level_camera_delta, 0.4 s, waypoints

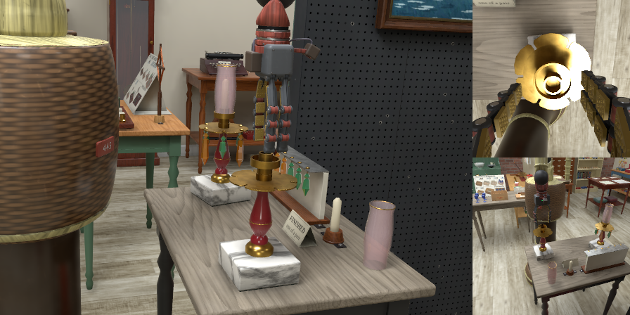R 73 235 1021, 2 100 2, 33 1 -94, 76. Base. Camera 524, 1 26 96, 100 -6 0

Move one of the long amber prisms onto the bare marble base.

R503489515500467500459 B500500500
